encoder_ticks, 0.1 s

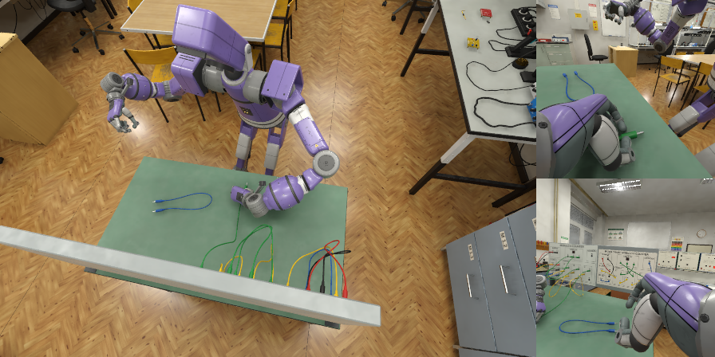R joints 15 45 52 118 105 -81 -2, 377 -345 231, 22 62 -75, 88 20 42, 9, tips 18 30 106, 18 65 108, 6 43 74, -10 40 66. L joints 88 54 -87 99 122 -64 -41, 350 123 2, -56 -10 -82, -17 99 0, 3, tips 18 -34 107, 19 -59 108, 6 -43 74, -10 -40 66. Torso joints 433. Base. Camera 765 467 1018, -43 -23 -87, -40 91 -4
2216,2565,2636,3395,3243,1124,2022,9,18,30,106,18,65,108,6,43,74,-10,40,66,3050,2667,1061,3177,3440,1314,1585,3,18,-34,107,19,-59,108,6,-43,74,-10,-40,66,433,0,0,2048

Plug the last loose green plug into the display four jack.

2216,2565,2636,3395,3243,1124,2022,9,18,30,106,18,65,108,6,43,74,-10,40,66,3049,2667,1061,3176,3439,1315,1584,0,18,-34,107,19,-54,108,6,-44,74,-10,-40,66,433,0,0,2048
